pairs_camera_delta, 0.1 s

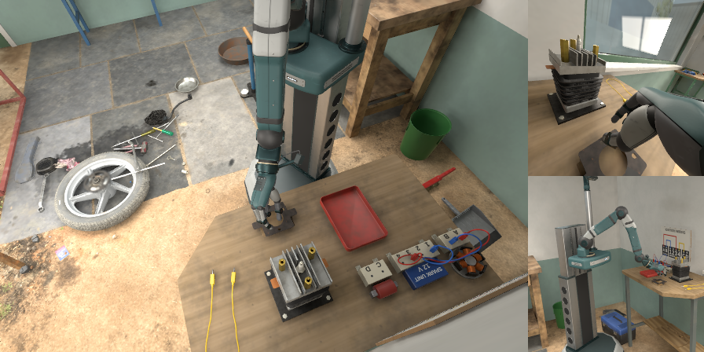R 29 126 822, 36 81 46, -64 57 -52, 12, tips 15 27 124, 16 66 125, 6 44 75. Base. Camera 1631, -5 -57 -82

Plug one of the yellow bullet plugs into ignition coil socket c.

position x=-59 y=+23 z=-3 rotation rx=-2.3 ry=+9.3 rz=+4.9 grip=-1 thumb thumb_x=+0 thumb_y=+0 thumb_z=+0 index index_x=+0 index_y=+0 index_z=+0 middle middle_x=+0 middle_y=+0 middle_z=+1 | base forward=+0 left=+0 turn_left=+0.0
